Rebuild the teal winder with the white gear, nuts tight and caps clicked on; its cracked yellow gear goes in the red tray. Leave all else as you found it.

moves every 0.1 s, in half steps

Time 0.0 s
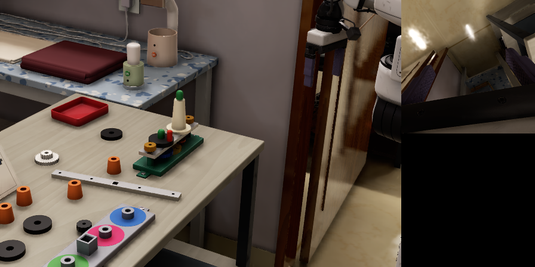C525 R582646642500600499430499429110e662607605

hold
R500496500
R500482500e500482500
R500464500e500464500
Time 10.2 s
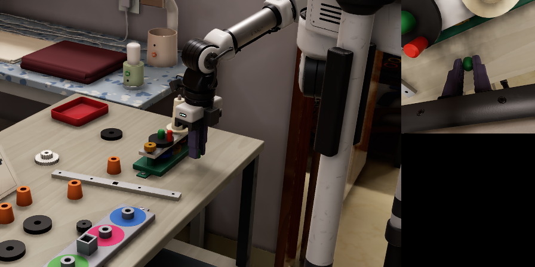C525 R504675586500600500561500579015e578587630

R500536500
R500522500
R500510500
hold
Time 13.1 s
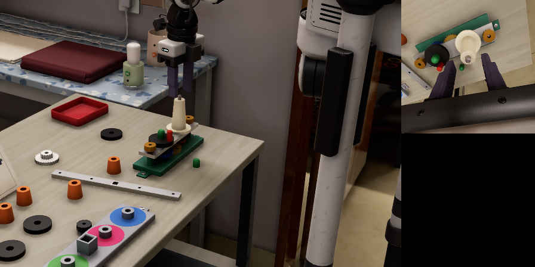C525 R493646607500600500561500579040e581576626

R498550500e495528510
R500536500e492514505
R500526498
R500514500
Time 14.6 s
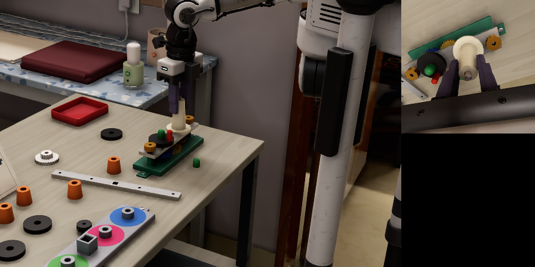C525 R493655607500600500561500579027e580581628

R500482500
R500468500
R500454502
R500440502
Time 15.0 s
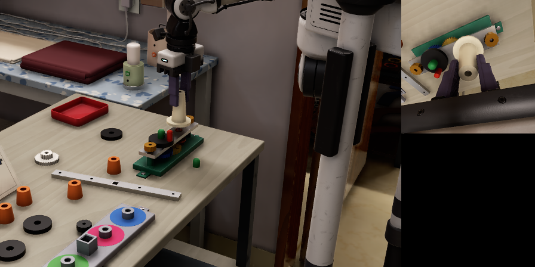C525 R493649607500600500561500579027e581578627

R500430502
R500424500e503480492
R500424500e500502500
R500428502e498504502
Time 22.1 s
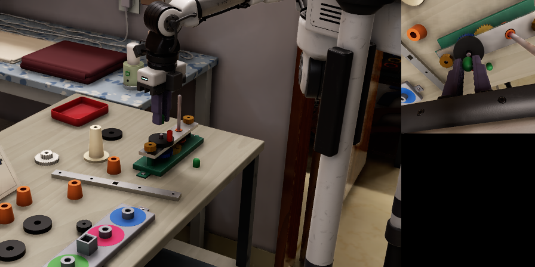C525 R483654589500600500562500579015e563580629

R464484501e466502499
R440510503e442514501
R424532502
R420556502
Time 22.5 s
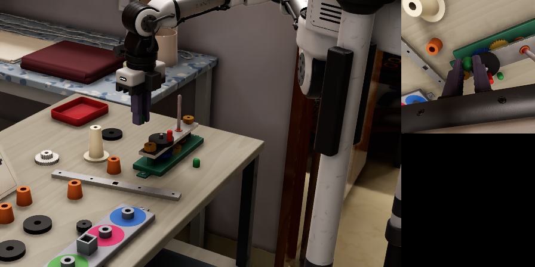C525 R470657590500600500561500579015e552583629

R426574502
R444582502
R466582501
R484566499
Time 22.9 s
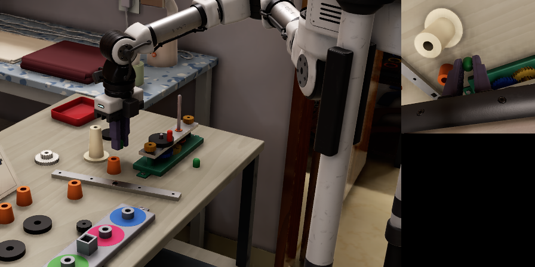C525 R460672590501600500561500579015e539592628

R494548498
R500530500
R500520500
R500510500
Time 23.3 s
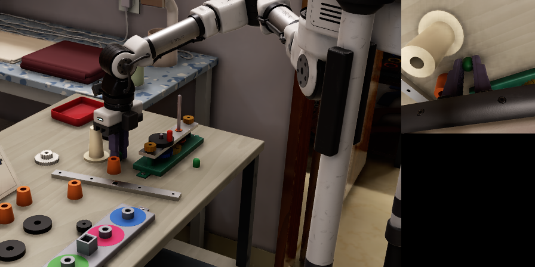C525 R459680590500600500561500579015e538596628

hold
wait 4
R502502500
hold
hold
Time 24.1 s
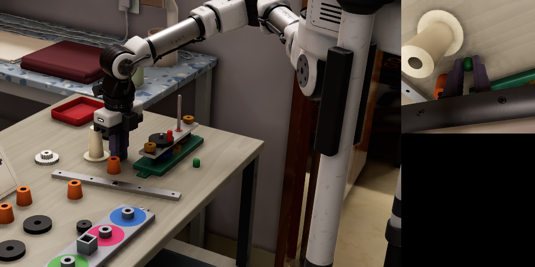C525 R460680590500600500561500579015e538596628

hold
R500502500500500500513
hold
hold
hold
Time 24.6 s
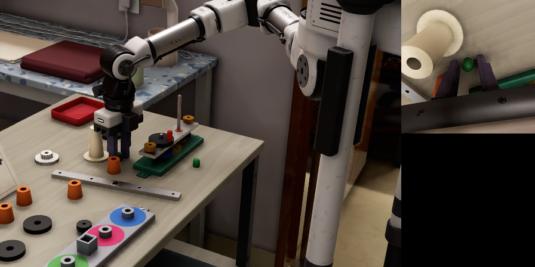C525 R460680590500600500561500579028e538596628

hold
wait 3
R500486502
R502468502
R504442500500502500500
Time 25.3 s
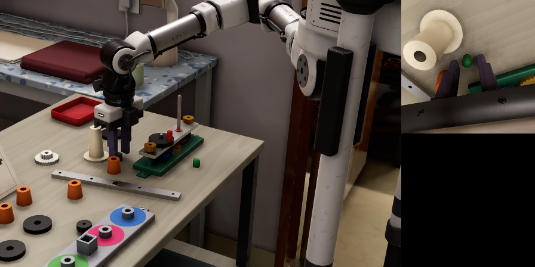C525 R460675590500600500561500579028e539594628

R508422499500506500540
R520410500500514500540
R532414499500522500540
R542436501500530498540
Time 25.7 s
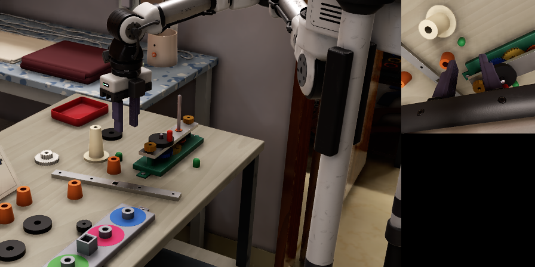C525 R465658590499600500570500571041e544584628

R548460500498536498536
R550482498498538500500
R550494498500538500500
R550500498500536500500
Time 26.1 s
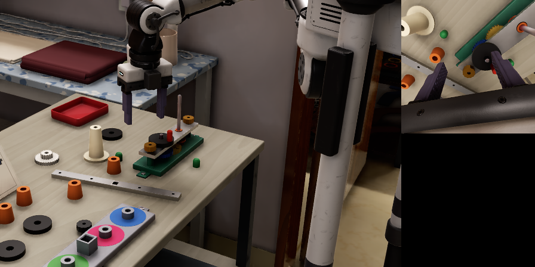C525 R475654590500600500587500549070e554579628

R548506498500536498500e544494502
R542520499500530498500
R532536499500522500500
R518548499500514500500
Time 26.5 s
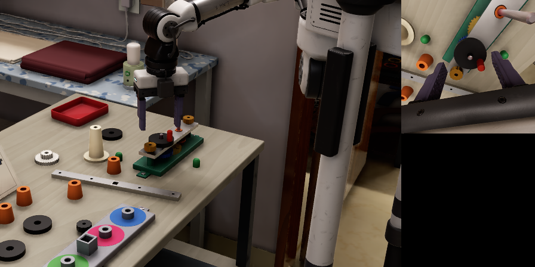C525 R482658589500600500595500532070e562579629

R508550499
R502540498
R500528500
R500514500500500500500
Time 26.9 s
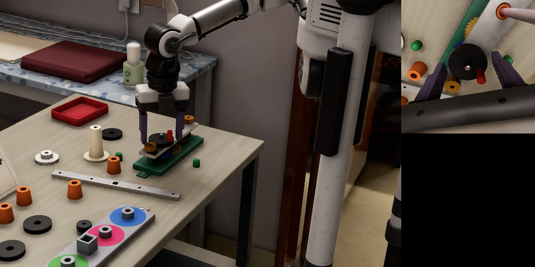C525 R483666589500600500596500530070e561583630

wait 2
R500498500500500500460
R500500500500500500460
R500500500500500500460
hold
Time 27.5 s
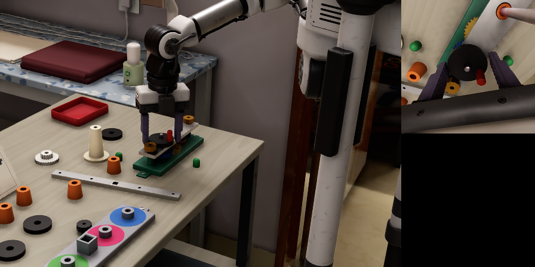C525 R483667589500600500596500529056e561583630

R500500500500500500460
R500500500500500500490
R500500500500500500490
R500500500500500500490
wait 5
R500486500
R500470500
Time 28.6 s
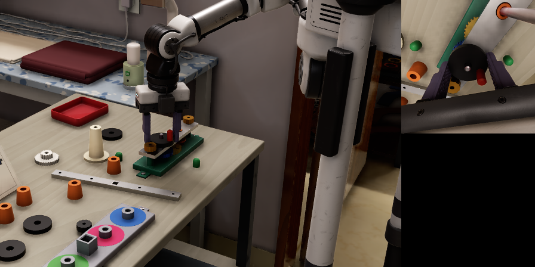C525 R483666589500600500596500529054e561582630

R500448502
R498436502
R488442505500502500500
R473460510500506500500
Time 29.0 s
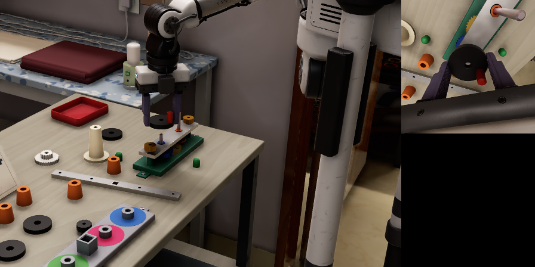C525 R483654590500600500596500529054e563577628

R447480520500512500500
R424494530500516500500
R407500536500520500500
R399500538500522500500
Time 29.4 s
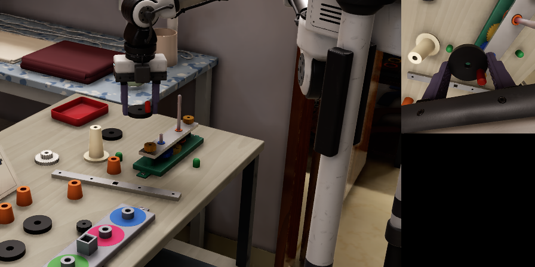C525 R468652595500600500598500518054e552577627

R397500538500524500500
R397502540500524502500e419524486
R399506540502522502500
R405514538502520502500
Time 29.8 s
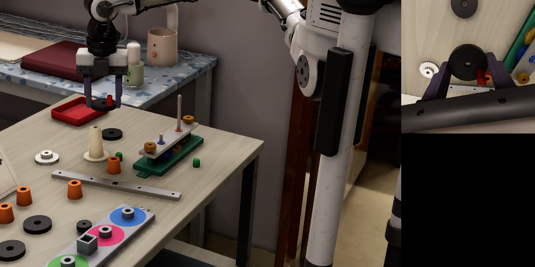C525 R447652604500600499600500502054e534581624

R424538528500516500500
R447562520500512502500
R473586510
R488596505
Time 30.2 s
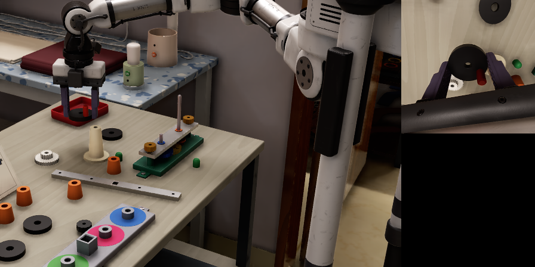C525 R436661608500600499600500493054e524589622

R498586500
R500566500500502500500
R500542500
R500526498500500500500
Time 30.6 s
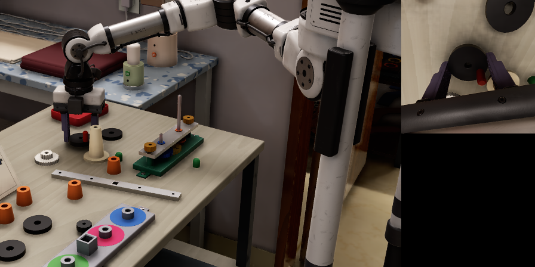C525 R435678608500600500600500492054e522596622

R500512500
hold
hold
R502502500500500500515
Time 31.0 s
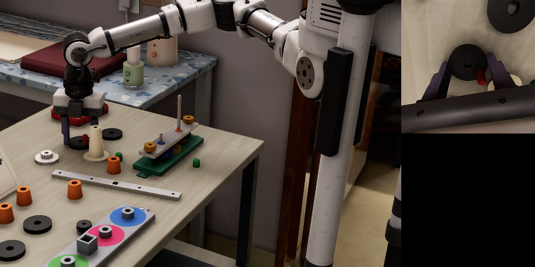C525 R435680608500600500600500493054e522597622

hold
hold
hold
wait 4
R500490500
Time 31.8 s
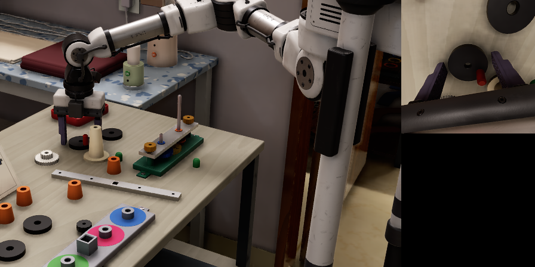C525 R435680608500600500600500493069e522597622

R502476500
R506454498500502500500
R515434491500504500468
R530418478500508500500
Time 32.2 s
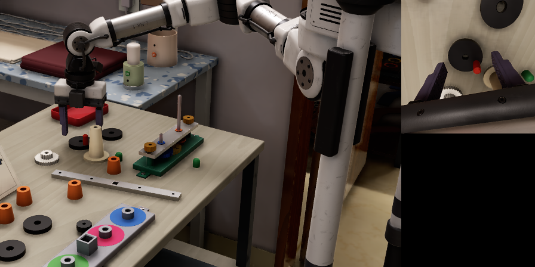C525 R437671607500600500600500491069e524592622

R548412468500512500500
R565420457500516500500
R576436450500520498500
R580460447500522498500
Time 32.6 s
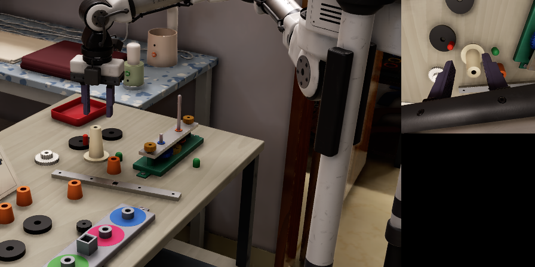C525 R449655599499600500598501480037e535579624

R580478445498522498500e555470508
R582492445498520498500e553484510
R580500445498520498500e547510514
R576508448500520500500e543516515
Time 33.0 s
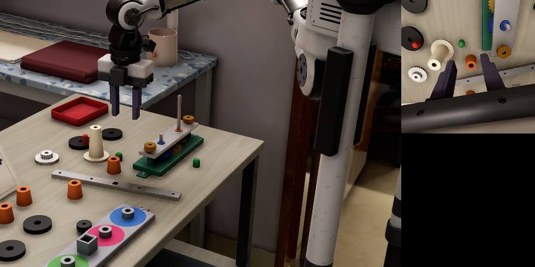C525 R465652588500600500594500466037e546575626

R568518452500518500500
R553536464498514500500
R536550475498510498500
R519552486
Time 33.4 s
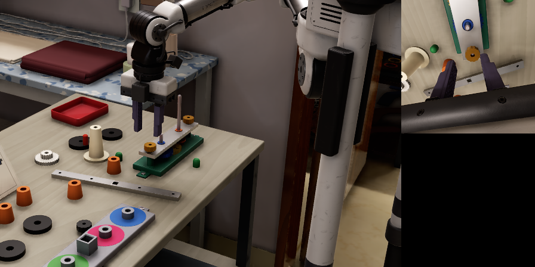C525 R477659580500600500590500456037e551578628

R507542493
R502530498
R500522500
hold
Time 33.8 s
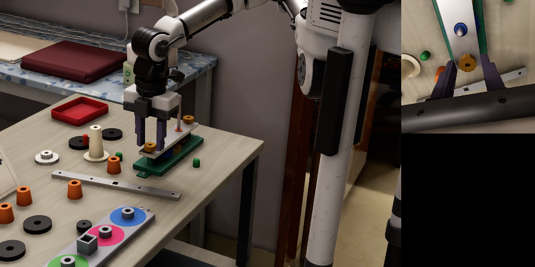C525 R478666579500600500590500455037e549581628

hold
hold
R500500500
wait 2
R498500500
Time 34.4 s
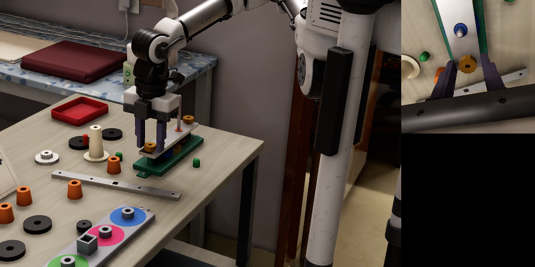C525 R478666579500600500590500456037e549581628

R498500500500500500462
hold
hold
hold
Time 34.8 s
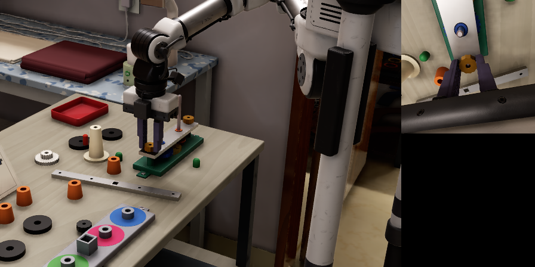C525 R478666579500600500590500456025e549581628

hold
hold
R500500500500476502500
R500500500500434502500
R500500500500402502500
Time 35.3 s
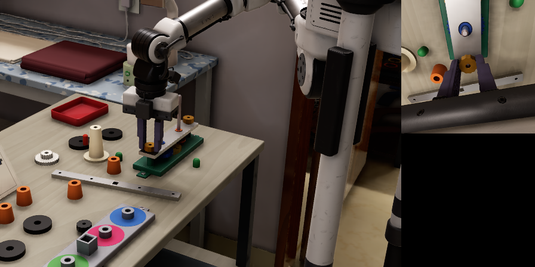C525 R478666579500600500597500475024e549582629

R500500500500390502500
R500500500500388502500e504518504
R498500500500388502500
R498500500500388502500
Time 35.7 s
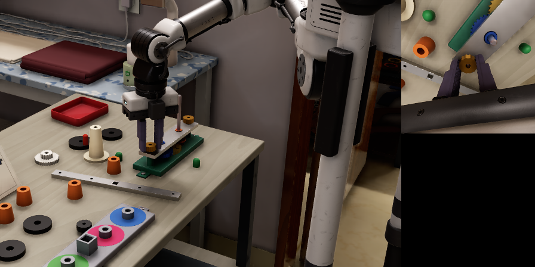C525 R478666579501600500586500552024e549585629

R498500500500388502500
R498500500500388502500
R498500500500388502500
R498500500500388502500
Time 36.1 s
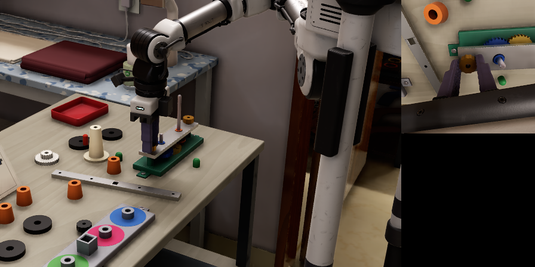C525 R478666579501600500522500598024e549587630

R498500500500388502500
R498500500500388502500
R498500500500388502500e504514504
R498500500500388502500
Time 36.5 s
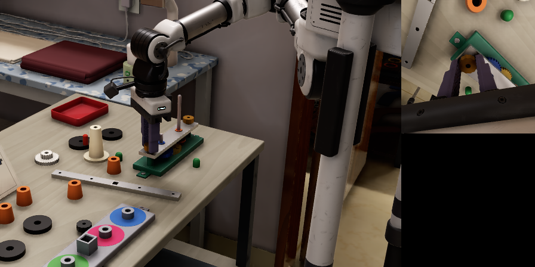C525 R478666579501600500445500583024e550588630

R498500500500388502500
R498500500500388502500
R498500500500388502500
R498500500500388502500
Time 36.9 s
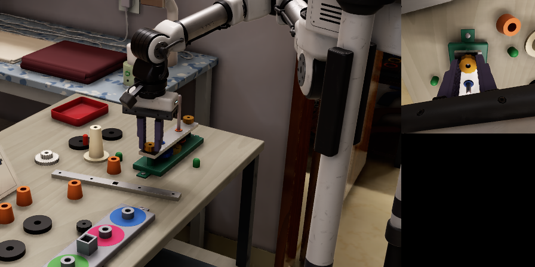C525 R478666579501600500402501518024e550590630

R498500500500388502500
R498500500500388502500e506514504
R498500500500388502500
R498500500500388502500
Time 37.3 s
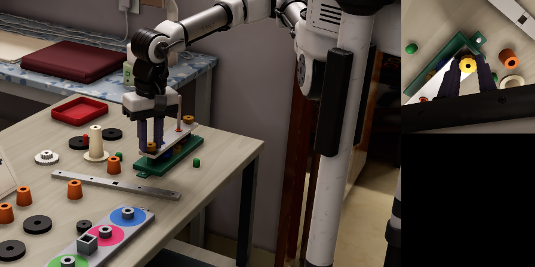C525 R478666579501600500419501442024e550592631

R498500500500388502500
R498500500500388502500
R498500500500388502500
R498500500500388502500
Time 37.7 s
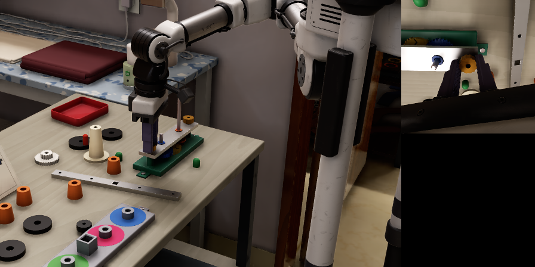C525 R478666579500600500486500401024e550593631

R498500500500388502500
R498500500500412502500
R498500500500454500500
hold
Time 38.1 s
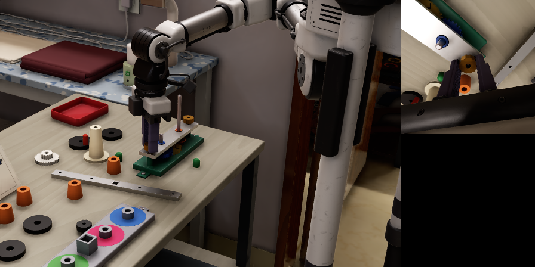C525 R478666579500600500544500410024e551593631

hold
hold
R498500500500502502510
hold
hold
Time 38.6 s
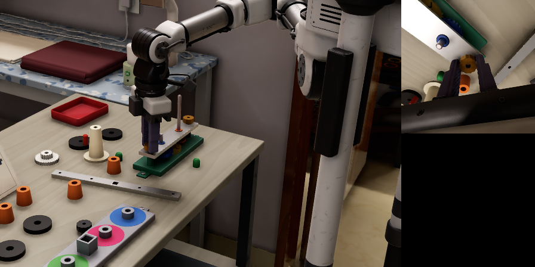C525 R478666579500600500545500411031e551593631

hold
R502500500500526500500
R502500500500570500500e502504502
R500500500498602498500
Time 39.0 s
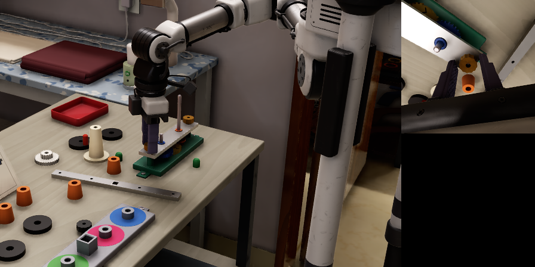C525 R478666579500600500524500403034e551593631

R500500500498614500500
R500502500500616500500
R500500500500616500500
R500500500498616500500
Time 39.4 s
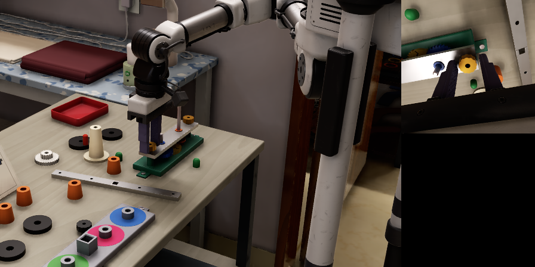C525 R478666579500600500445500417034e550592631

R500500500498616500500
R500500500498616500500
R500500500498616500500
R500500500500616500500
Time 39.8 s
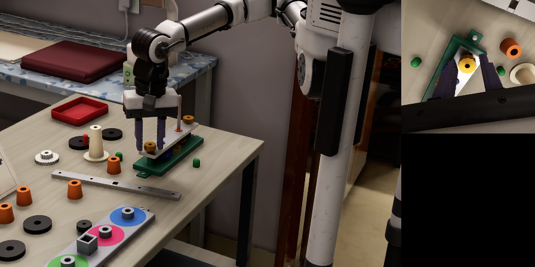C525 R478666579500600500401500485034e551591631

R500500500500616498500
R500500500498616500500
R500500500498616500500
R500500500500616500500
